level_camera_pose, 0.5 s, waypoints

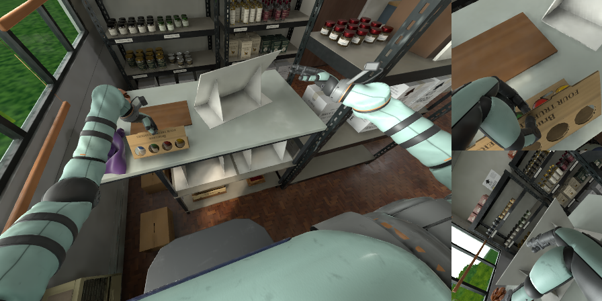R 222 247 461, -99 -10 13, 11 22 97, 81, tips 13 -10 103, 18 89 104, 3 90 105. L -271 485 420, 49 80 -36, 23 -51 -83, 0, tips 15 -29 90, 16 -41 91, 5 -38 53. Base. Camera 585, 1 82 57, 100 -1 0
R556562365401490513511522597081t500500500i500500500m500500500 L432621355549580464523449417000t500500500i500500500m500500500 B500500500

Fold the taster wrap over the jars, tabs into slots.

R555562365 L432625356548581467523452416000t501491496i502507495
